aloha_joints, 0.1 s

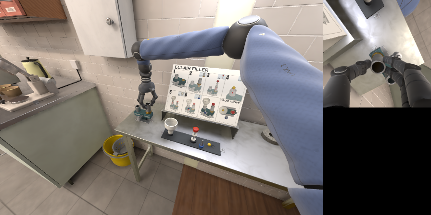R joints 113 2 -106 81 -78 24 41, 786 176 134, 1 0 -100, -62 78 0, 28, tips 0 -26 176, 15 24 178, -15 25 178. Torso joints 642. Camera 146 8 563, 82 9 -57, 11 -99 0
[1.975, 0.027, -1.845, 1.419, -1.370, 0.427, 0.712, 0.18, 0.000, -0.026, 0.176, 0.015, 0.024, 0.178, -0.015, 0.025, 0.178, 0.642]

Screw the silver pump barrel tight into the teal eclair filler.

[1.948, 0.031, -1.803, 1.408, -1.416, 0.404, 1.131, 0.09, 0.000, -0.018, 0.174, 0.015, 0.017, 0.176, -0.015, 0.018, 0.176, 0.642]
